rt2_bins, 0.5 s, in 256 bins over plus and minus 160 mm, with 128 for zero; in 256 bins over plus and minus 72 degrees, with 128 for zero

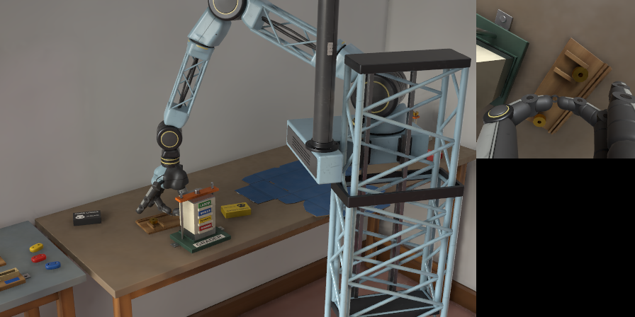R 373 561 34, 1 1 -100, 64 77 1, 7, tips 0 -18 158, 30 108 170, 0 13 160, -30 106 171. Base. Camera -1707 789 1078, 90 -20 -38, -21 -98 0

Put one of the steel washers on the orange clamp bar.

0 127 126 171 128 128 127 255 128 128 128 128 128 128 128 128 128 128 128 128 128 128 128
